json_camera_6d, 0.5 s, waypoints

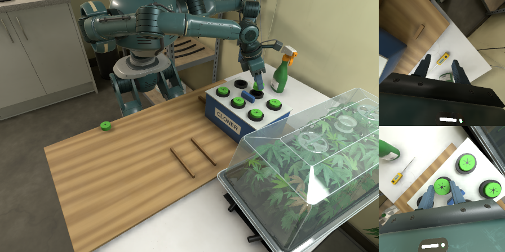R 260 -163 882, 37 66 66, 6 69 -72, 39. L 250 -326 1104, -1 72 70, 45 -62 64, 52. Base. Camera 681, 1 -73 -68
{"right": {"position": [0.260, -0.163, 0.882], "rotation": [0.928, -0.303, -0.217, 0.058, 0.692, -0.720], "gripper": 0.039}, "left": {"position": [0.250, -0.326, 1.104], "rotation": [-0.891, -0.323, 0.319, 0.453, -0.620, 0.641], "gripper": 0.052}, "base": [0.000, 0.000, 0.000]}

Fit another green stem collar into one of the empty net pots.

{"right": {"position": [0.259, -0.158, 0.886], "rotation": [0.928, -0.304, -0.215, 0.060, 0.692, -0.720], "gripper": 0.037}, "left": {"position": [0.250, -0.326, 1.104], "rotation": [-0.891, -0.323, 0.319, 0.453, -0.620, 0.641], "gripper": 0.052}, "base": [0.000, 0.000, 0.000]}
